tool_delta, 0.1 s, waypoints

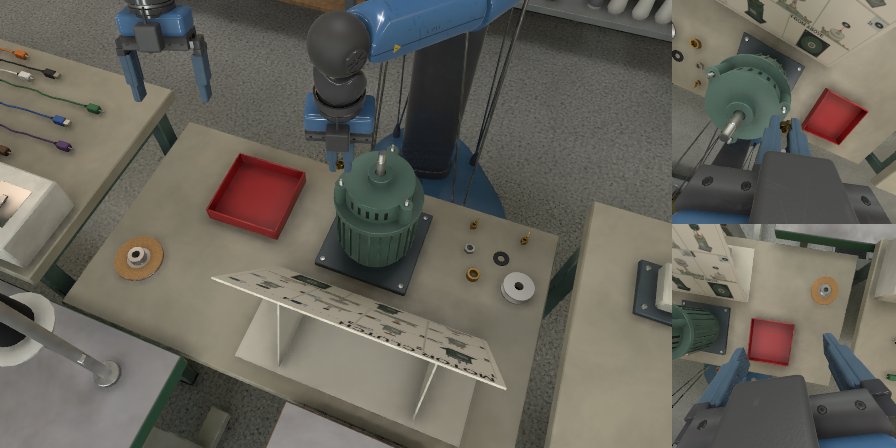R -270 563 571, -1 94 -34, -100 0 4, 94. L -9 629 481, -1 100 0, -100 -1 9, 12. Base. Camera 914, -2 86 50, 100 3 0

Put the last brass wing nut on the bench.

R500499500499500501500 L498485472501500498488 B500500500
